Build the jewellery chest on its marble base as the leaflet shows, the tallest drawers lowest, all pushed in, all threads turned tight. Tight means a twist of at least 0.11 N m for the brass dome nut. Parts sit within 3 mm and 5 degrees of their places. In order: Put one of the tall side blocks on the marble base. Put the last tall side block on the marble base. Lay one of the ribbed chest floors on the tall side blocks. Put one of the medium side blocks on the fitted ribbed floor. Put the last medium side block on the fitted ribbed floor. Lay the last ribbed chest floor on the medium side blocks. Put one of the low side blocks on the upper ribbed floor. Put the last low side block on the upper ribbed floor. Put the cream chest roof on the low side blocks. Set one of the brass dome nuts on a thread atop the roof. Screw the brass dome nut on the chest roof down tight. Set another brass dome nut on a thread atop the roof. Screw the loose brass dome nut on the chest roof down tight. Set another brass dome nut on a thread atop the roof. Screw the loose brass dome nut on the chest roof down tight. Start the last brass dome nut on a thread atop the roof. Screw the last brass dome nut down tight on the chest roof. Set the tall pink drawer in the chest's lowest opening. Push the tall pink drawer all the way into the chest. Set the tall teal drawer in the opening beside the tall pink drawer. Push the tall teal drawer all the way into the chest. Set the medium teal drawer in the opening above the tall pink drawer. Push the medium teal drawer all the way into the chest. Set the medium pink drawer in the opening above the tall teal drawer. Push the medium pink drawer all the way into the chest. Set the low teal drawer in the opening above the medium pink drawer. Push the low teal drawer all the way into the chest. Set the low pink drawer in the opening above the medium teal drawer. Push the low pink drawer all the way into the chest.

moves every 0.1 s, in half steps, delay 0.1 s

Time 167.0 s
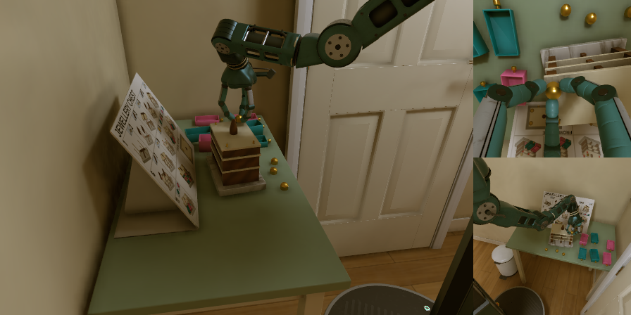C529 R503594480500600500470500405022t500482652i517510652m482510652e558536441

R496500500500388500500t500497500m499500500
R498502500500386500500
R502504498500390500500i501500501
R504504496502418500500t500504501i497498501m503498501
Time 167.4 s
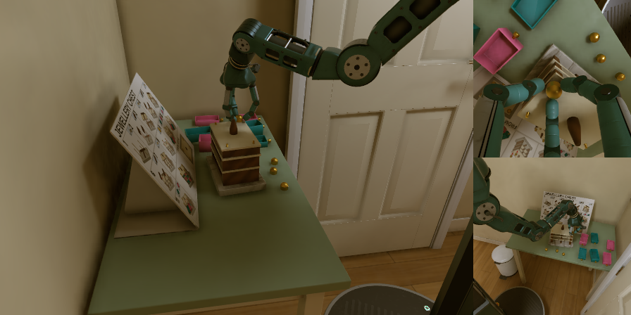C529 R502594480500600500550499413026t500479652i519511652m481511652e569546439

R502502500502462502500
R502502500t500505500i495497500m504498500
Rt500506500i495497500m505497500
Rt500501499i499499499m505497499
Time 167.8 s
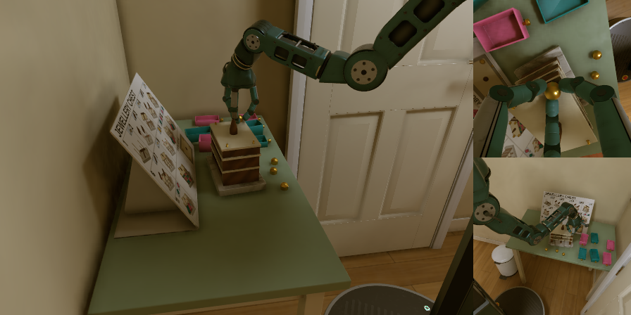C529 R502594480499600501571501430019t500483653i516509653m484509653e574549439

Rt500504498i495497497m504498498
Rt500508496i489493494m509495495
R500500502500528498500t500511495i486492493m512493493
R498498504498574498500
R500496502498602500500i488493494
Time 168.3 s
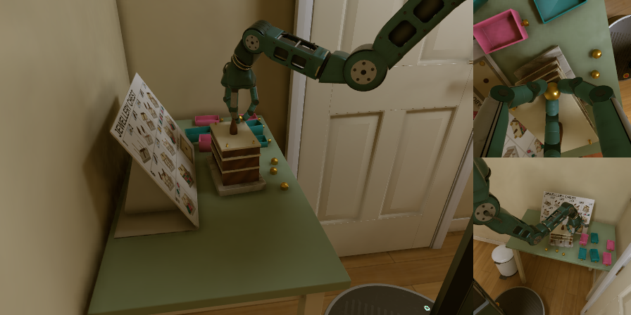C529 R502595480500600500565500424016t500484653i515508653m485508653e573549439

R500496502502610500500t500510495i487492493
R502496502502612500500t500511495i486491492m514492492
R504496500502612500500t500512494i484491491m516491491
R502496500500608500500t500513494i483490491m517490490
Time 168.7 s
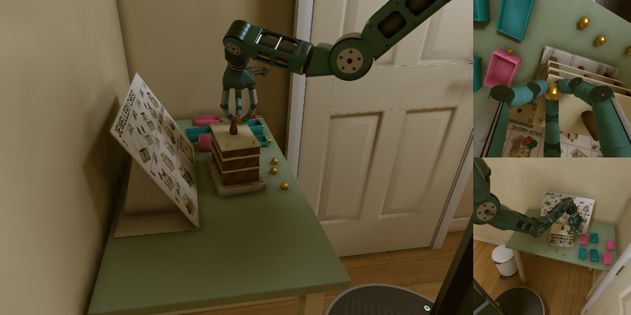C529 R503595480500600499493499400016t500485652i514508652m485508653e563542439

R498498498500602500500
R498500498500584500500t500508497i490494495m510494495
R498498498500546500500t500501499i498499499m502499499
R498498500500500500500t500499500i501500500m499501500
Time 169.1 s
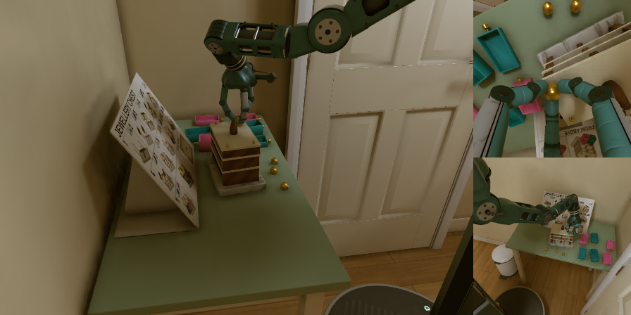C529 R503595480500600500428500430016t500485653i514508653m485508653e551527444

R500498502500452500500t500499500i501501500m499501500
R504496502500418500500t500499500i501501500m498501500
R504496502500400500500t500498499i501501499m497501500
R500498500500392500500t500496499i503502499m496502500
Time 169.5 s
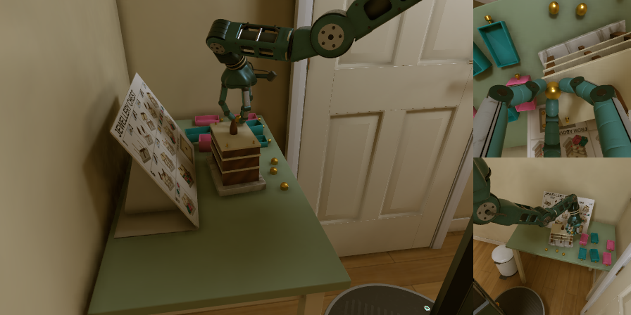C529 R503594480500600500449500414021t500483653i517510653m483510653e556533442

R498502500500388500500
R496502502500388500500i501501500m499501500
R500502500500390500500
R502504496500394502500t500501500i498499500m503498499
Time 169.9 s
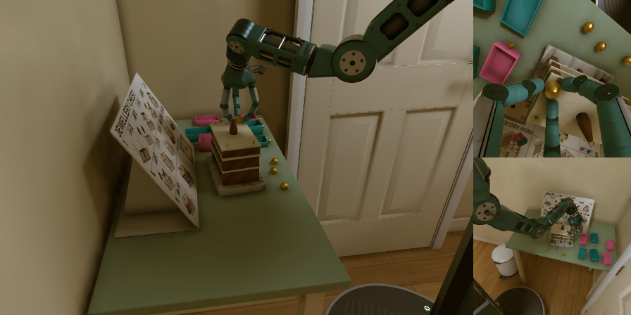C529 R502594480501600499527499404027t500479652i519511652m480511653e567545439

R502504498502430502500t500504500i496498500m505497499
R502502500i496498500m505497500
R502500500500496500500t500504500i496498500m504498500
R500500500498506500500t500504500i498499500m504498500
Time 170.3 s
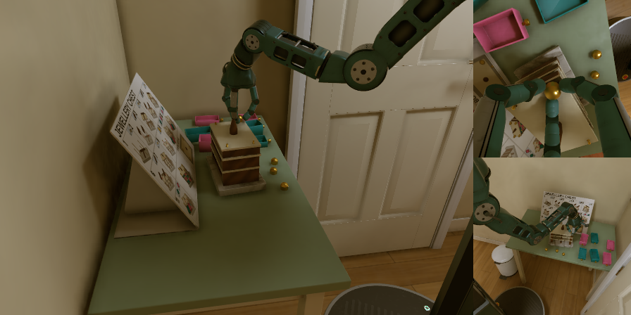C529 R502594480500600500571500429021t500482652i516509653m484509652e574549439

R500500502498542498500t500501499i497498498m503498498
R500498504500584498500t500506497i490494495m509495495
R500498504500606500500t500510494i485491491m515491491
R500498502502612500500t500512494i484491491m517490490
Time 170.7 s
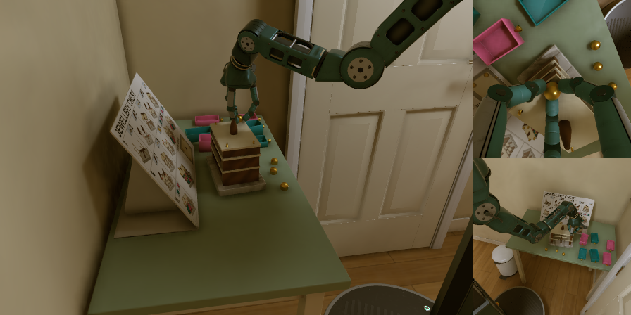C529 R503595480501600499547499412018t500483652i515509652m485509653e570547439

R502496502502612500500
R502496502502612500500t500510495
R500496500500606500500
R496498500500600498500t500509496i486492493
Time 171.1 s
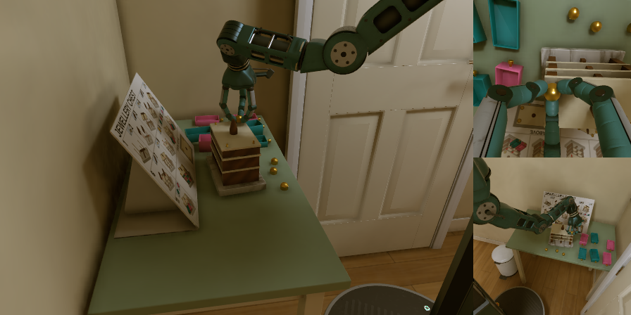C529 R503595480499600500467499405016t500485651i514508652m485509652e559538440

R498498500500574498500t500505498i493496497m508495496
R498498500500536500500t500501500i499500500m499500500
R500498502498486500500t500499500i501500500m499501500
R502496502498440500500t500499499i501501499m498501500
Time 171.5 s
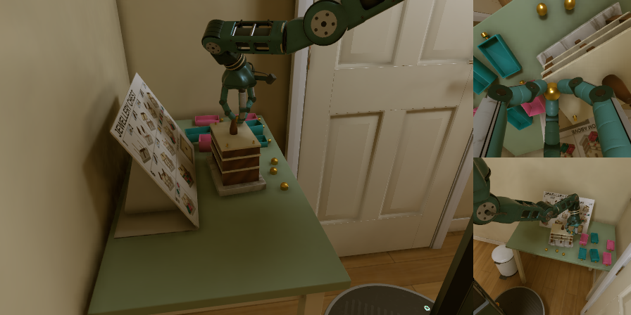C529 R503595480500600500424500435017t500483652i515509652m485509652e550525445

R502496502500410500500t500498499i501501499m498501500
R502498502500396500500
R500500500500390500500t500499500
R498500500500388500500
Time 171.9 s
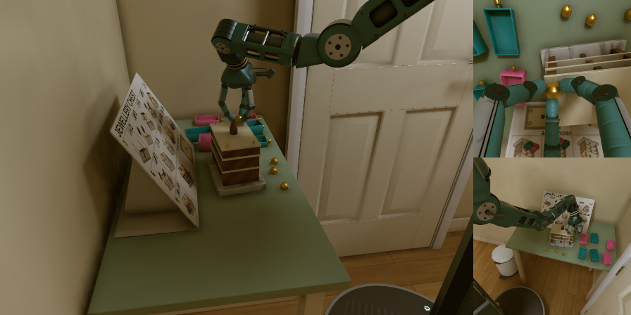C529 R503594480500600499472500404022t500481651i517510652m483510653e559538441

R498502500500388502500
R500504498500388502500
R502504498500402500500t500501502i501501501m503498500
R502502500502444500500t500502502m504497500
